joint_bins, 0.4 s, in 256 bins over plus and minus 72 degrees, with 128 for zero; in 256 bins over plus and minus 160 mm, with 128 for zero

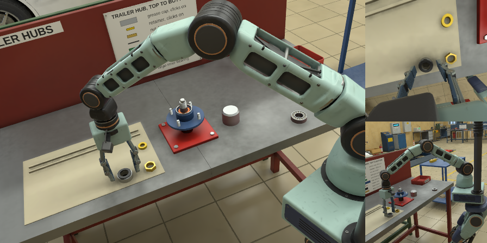R joints -36 51 2 73 -2 56 52, 523 365 889, 1 1 -100, -25 -97 -1, 66. Torso joints 358. Base. Camera -215 567 1619, 68 -39 -62, -59 -80 -13

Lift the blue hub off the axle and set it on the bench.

134 115 128 134 129 135 122 148 128 128 128 128
